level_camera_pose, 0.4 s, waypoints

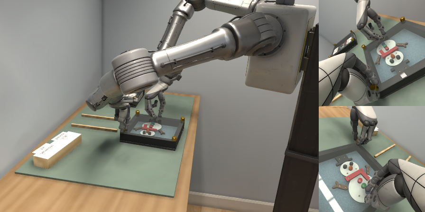R 27 565 1398, 20 97 -17, -96 16 -23, 5, tips 17 40 134, 25 61 135, 7 61 135, -11 43 72. L -112 567 1235, 0 100 0, -15 0 -99, 12, tips 16 -36 135, 26 -64 136, 7 -65 137, -11 -43 71. Base. Camera 635, 2 35 94, 100 -6 0
R507641599520597483404516477005t500500500i500500500m500500500r500500500 L472642559500600500485500401012t500500500i500500500m500500500r500500500 B500500500

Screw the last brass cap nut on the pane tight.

R507642599520597483404516477014i500499499m501519506 L472642559500600500419500442000t502478491i498510495m500510494r500500496
